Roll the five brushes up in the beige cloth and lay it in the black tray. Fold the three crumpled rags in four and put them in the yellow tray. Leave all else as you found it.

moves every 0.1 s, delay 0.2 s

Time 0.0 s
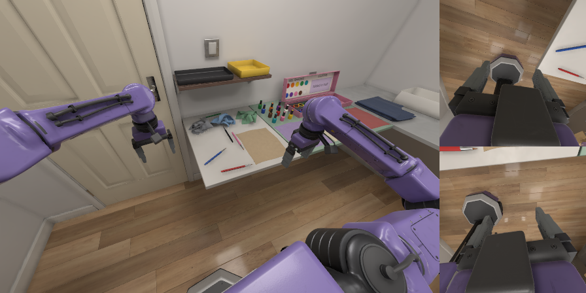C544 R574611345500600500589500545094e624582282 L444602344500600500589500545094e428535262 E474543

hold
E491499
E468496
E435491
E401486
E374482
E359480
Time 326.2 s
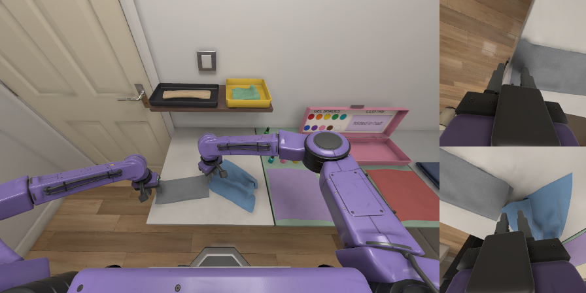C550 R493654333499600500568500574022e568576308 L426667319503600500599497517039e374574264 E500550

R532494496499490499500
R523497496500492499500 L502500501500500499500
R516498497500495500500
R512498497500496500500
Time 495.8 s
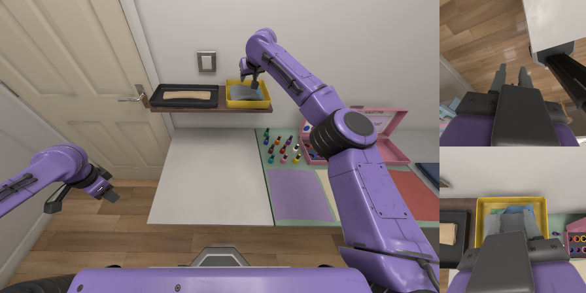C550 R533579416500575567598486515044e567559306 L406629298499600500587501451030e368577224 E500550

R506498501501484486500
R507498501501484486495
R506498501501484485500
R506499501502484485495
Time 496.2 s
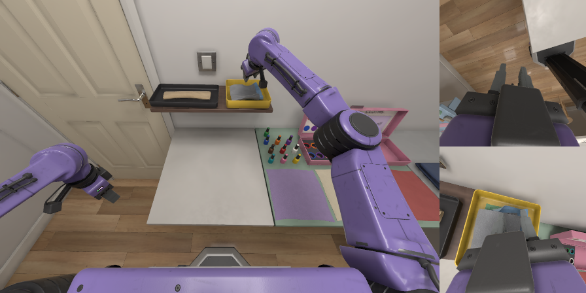C550 R535578416500573568589470533033e570559306 L406629298499600500587500451030e368577224 E500550

R506499501502484485500
R506499501501484485496
R506499501501484485500
R506499501501485485495
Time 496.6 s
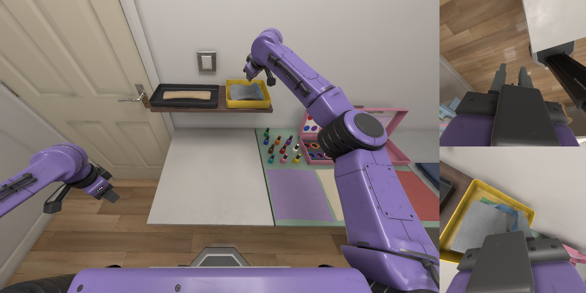C550 R537577417500572569575454548023e572559306 L406629298499600500587501451030e368577224 E500550

R506500501501485485500
R506500502501485485496e504504500
R506500502501485485500
R506501502501485485500
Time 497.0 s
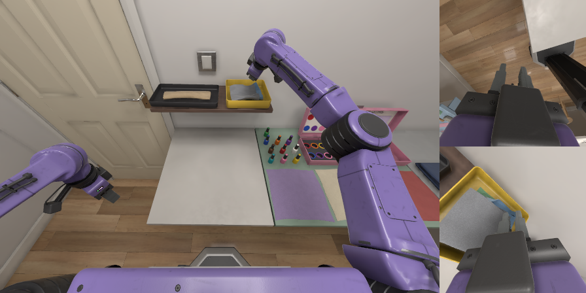C550 R539577417500571570555441560014e574559305 L406629298499600500587501451030e368577224 E500550

R506501502501485485500
R506501503501485484496
R506500503501485484500
R506500503501485485495
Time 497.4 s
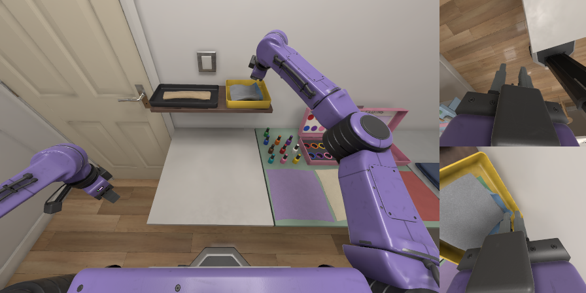C550 R541578418500570571532433567010e576560305 L406629298499600500587501451030e368577224 E500550

R505501503501487487500
R504501502501490490500
hold
R501500500500497498500
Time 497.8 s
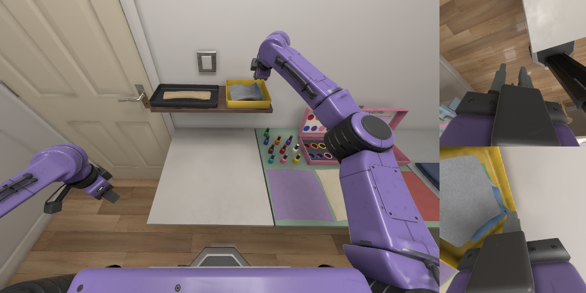C550 R543578419500569572504428569000e576560305 L406629298499600500587501451030e368577224 E500550

hold
hold
hold
R501502501
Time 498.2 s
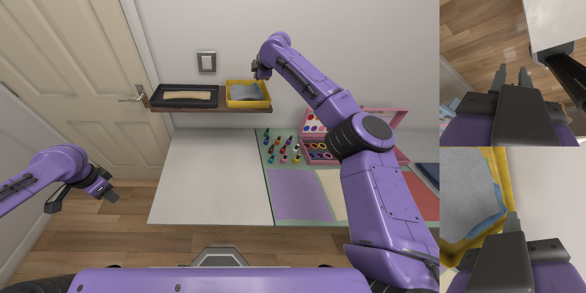C550 R543578419499569572499428569000e577560305 L406629298499600500587501451030e368577224 E500550

R501505503
R502510504
R502513506500501500500
R502514506
R501514505
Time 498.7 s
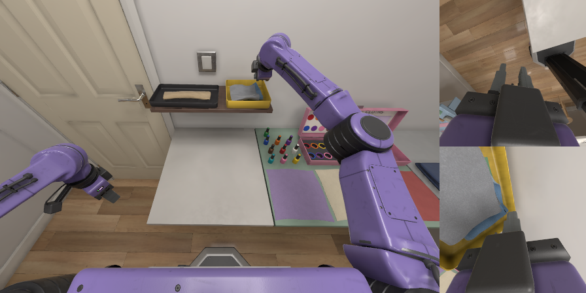C550 R543579420499569572499428569000e576561305 L406629298499600500587501451030e368577224 E500550

R501513504e497509503
R501512503
R501512503
R501511503
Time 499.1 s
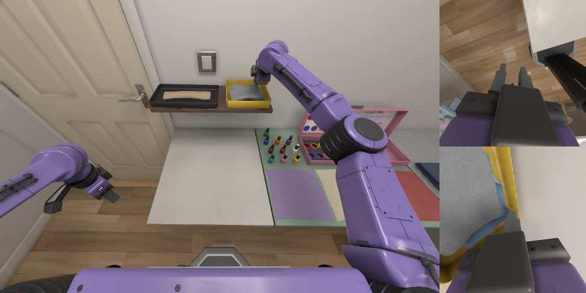C550 R544584422500569572500428569000e575563306 L406629298499600500587501451030e368577224 E500550

R500511502
R500510501
R500509501
R500508501
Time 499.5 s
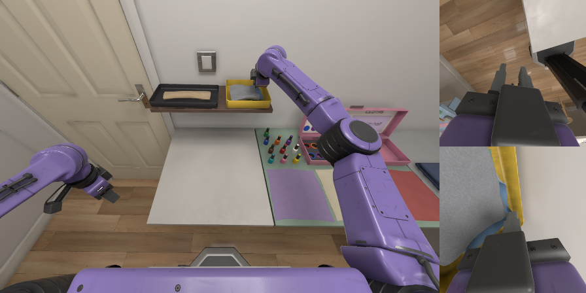C550 R544588423500569572500428569000e575565306 L406629298499600500587501451030e368577224 E500550

R500506501
R500505501
hold
R500501500
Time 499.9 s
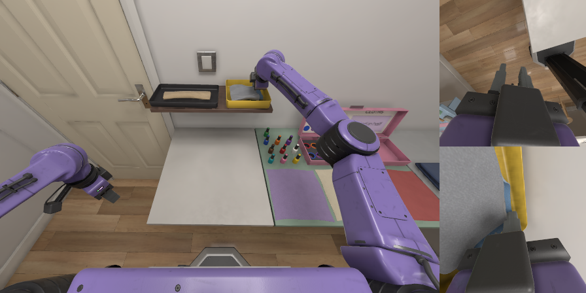C550 R544591423500569572500428569000e575566307 L406629298499600500587501451030e368577224 E500550

R500497499
R500492498
R500486497
R499481496
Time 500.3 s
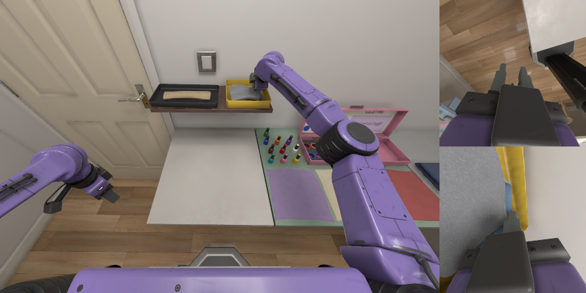C550 R544591423500569572500428569000e575566306 L406629298499600500587501451030e368577224 E500550

R497477495
R494475494
R491477494
R489483494
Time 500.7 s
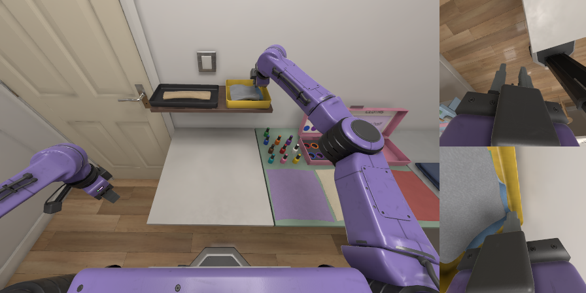C550 R544586422500569572500428569000e575564306 L406629298499600500587501451030e368577224 E500550

R491489496
hold
hold
hold
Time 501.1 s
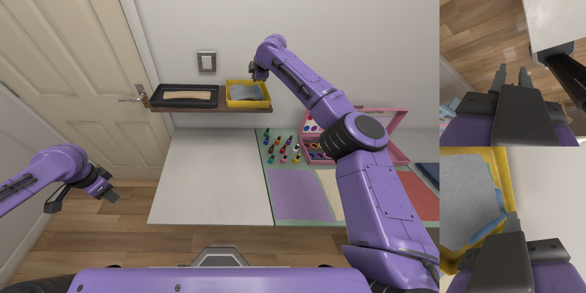C550 R541579420500569572500428569000e574561306 L406629298499600500587501451030e368577224 E500550

R495500499
R490500499e493503502
R482501498
R477503499
R474505499501499499500
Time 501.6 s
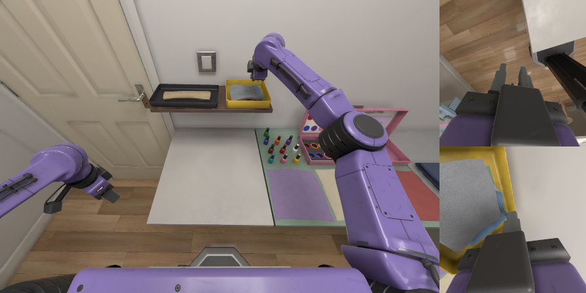C550 R539579420499569572500428569000e572560306 L406629298499600500587501451030e368577224 E500550

R474506499
R479507499
R483508499
R487509500
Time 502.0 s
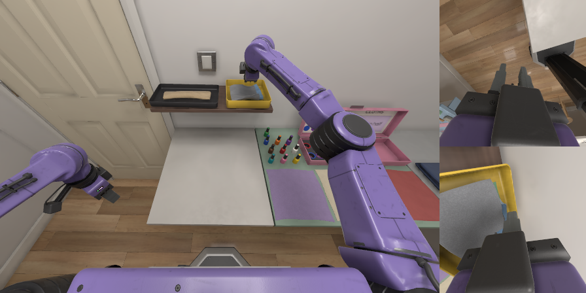C550 R531580420499569573499427569000e568561306 L406629298499600500587501451030e368577224 E500550

R490511501
R494511501
R497511501
R500510501
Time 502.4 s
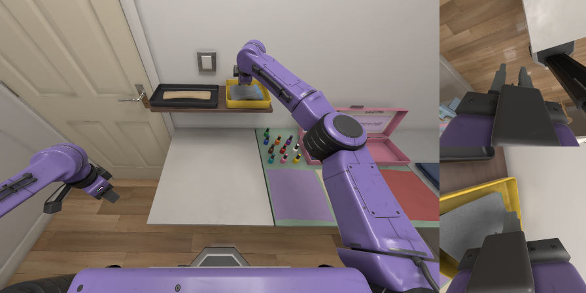C550 R525583420499569573499427569000e564562307 L406629298499600500587501451030e368577224 E500550

R501510502
R501509502
R500509501
R500508501
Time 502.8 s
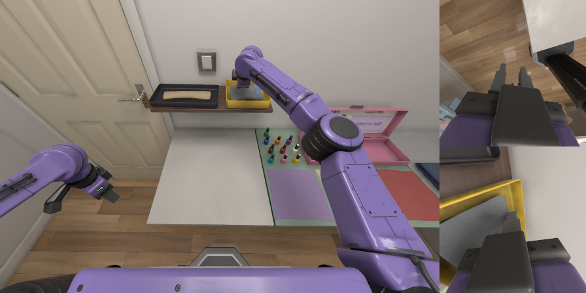C550 R525587420499569573499427569000e564563307 L406629298499600500587501451030e368577224 E500550

R500507501
R500506501
R500504500
hold
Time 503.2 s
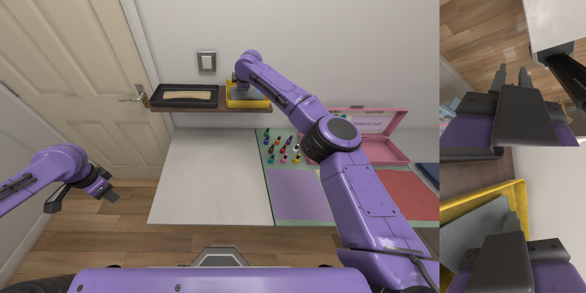C550 R525590421499569573499427569000e564564307 L406629298499600500587501451030e368577224 E500550

hold
R501497499e502503500
R501493499
R501487497499500500500
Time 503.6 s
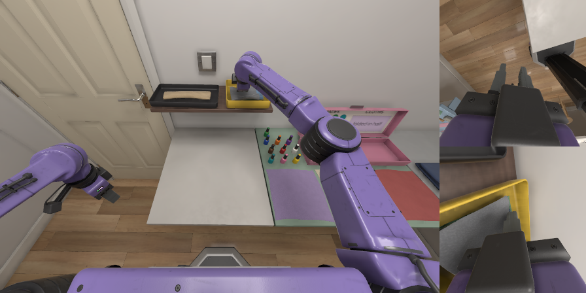C550 R525591421499569573499427569000e564565307 L406629298499600500587501451030e368577224 E500550

R501482496498500500500
R503478491496500500500
R506477487493500500500
R512480481490500500500
